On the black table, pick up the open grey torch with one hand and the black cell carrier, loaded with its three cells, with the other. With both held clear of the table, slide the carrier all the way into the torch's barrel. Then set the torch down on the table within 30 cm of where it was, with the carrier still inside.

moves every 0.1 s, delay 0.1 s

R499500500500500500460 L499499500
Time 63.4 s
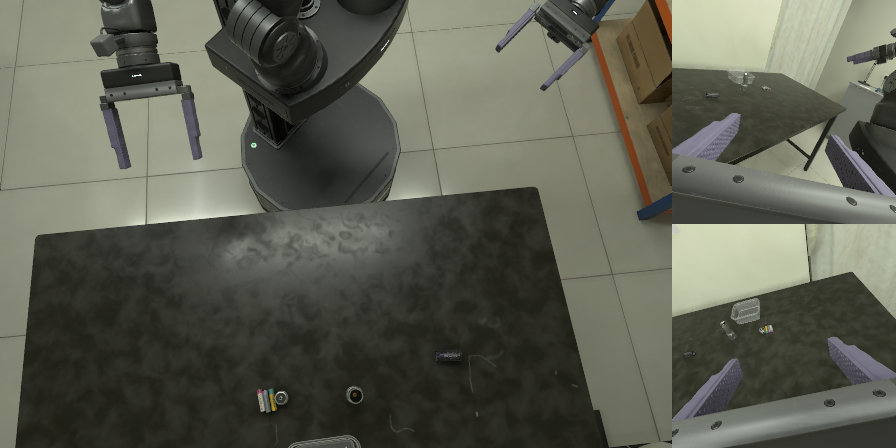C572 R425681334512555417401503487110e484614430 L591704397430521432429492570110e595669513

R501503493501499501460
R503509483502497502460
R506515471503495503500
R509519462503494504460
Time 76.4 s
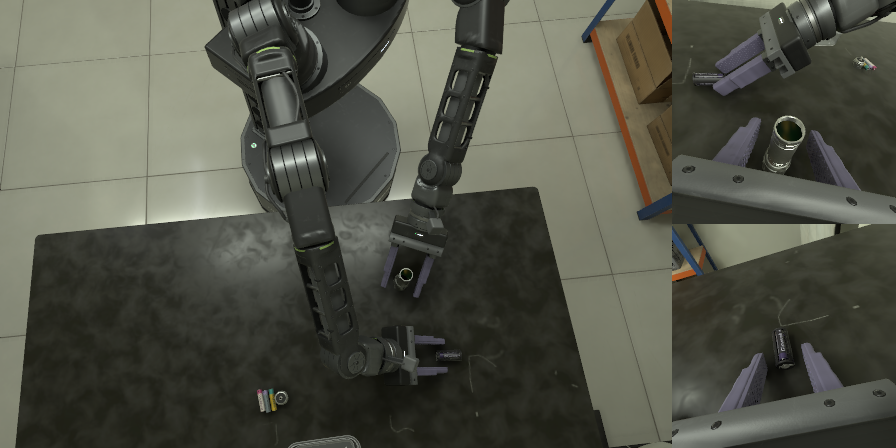C572 R555762259578563502503500400037e482679330 L532754293476560424405500530060e562667416

R499499502500500500463 L500499501
L500499501499500500460
L500499501499500500460
L500499502500500500464
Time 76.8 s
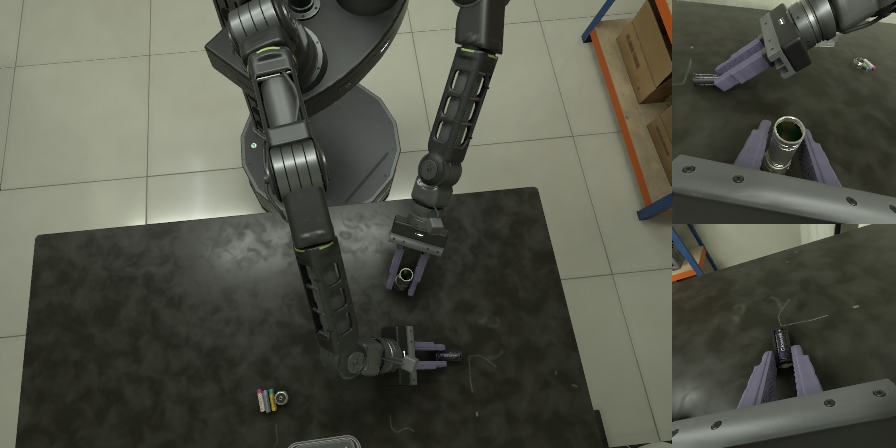C572 R555762259578563502503500400021e482678330 L532754293476560423405500530027e563668416

R500498501
L500499501
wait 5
L500498502
R500498502
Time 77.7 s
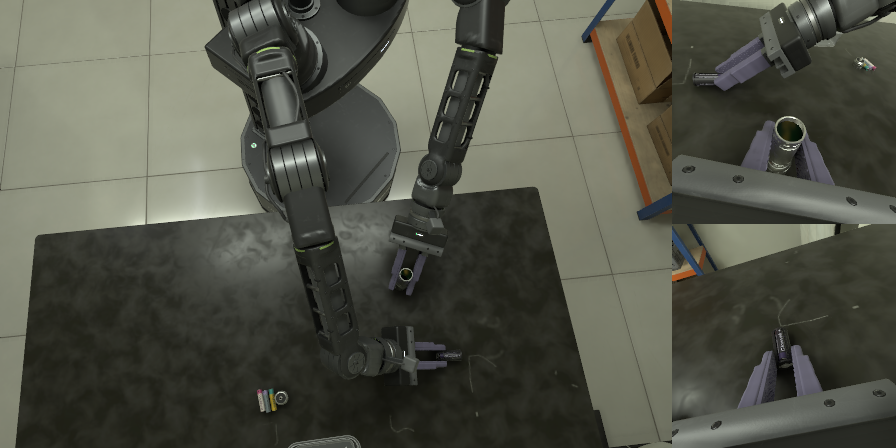C572 R555762259578563502503500400021e482679330 L532754293476560424405500530027e563667416

hold
hold
R500486501 L500487501
R502471501500500499500 L501477502500500499500
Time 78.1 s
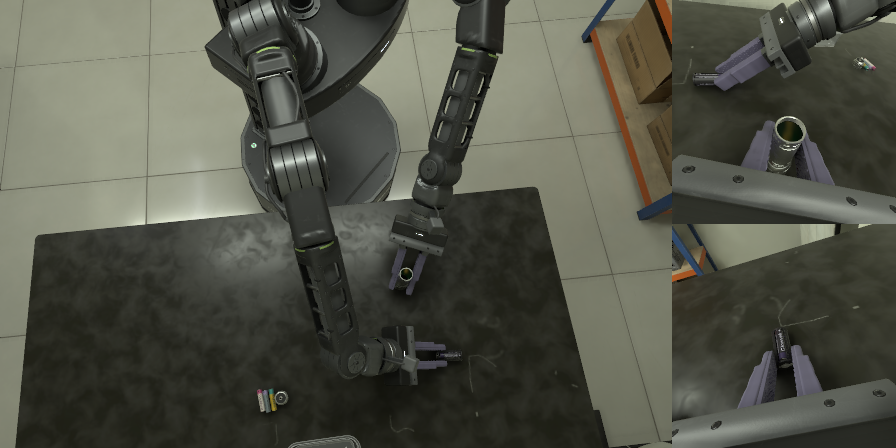C572 R555762259578563503503500400021e482677330 L532753293476560424405500530027e562666416

R508459502501504497500 L505474504499503496500
R515454503503509494500 L510477506497507494500
R522454503505512492500 L516482508497509492500
R524458503506514491500 L519487508496510491500
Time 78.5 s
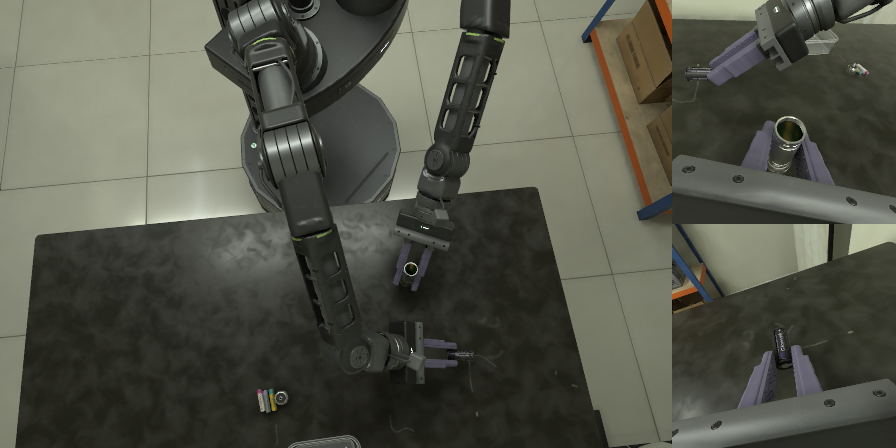C572 R559744259582557497493504400021e481661333 L536743295475560424407507536027e565659420

R522461504506515491500 L519492509496511491500
R520462506507515492500 L520494510496511490500
R518464508508514492500 L519495510496511490500e520510512
R515467510509514493500 L519496509496511490500
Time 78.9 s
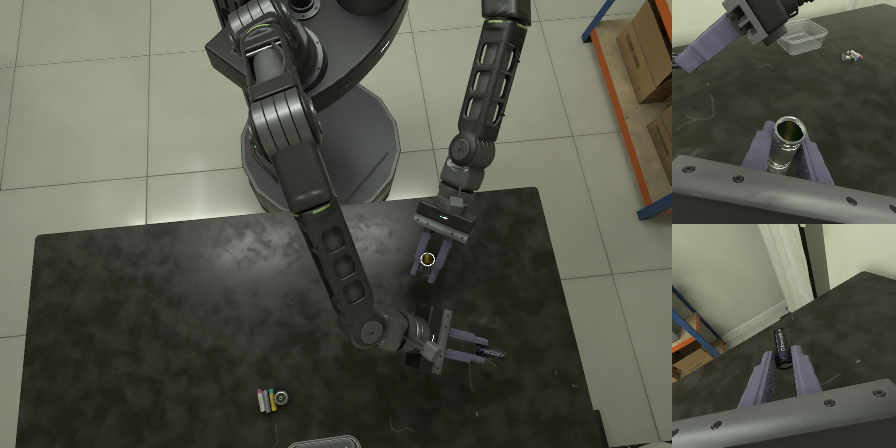C572 R569727261586548483472516405021e478648338 L544740298472559425416523550027e574661426

R513469513510514493500 L519496509497511491500
R511471516511514494500 L518496510497510491500
R509476518512513495500 L518496510496510491500
R508479521512512496500 L519495510496511490500
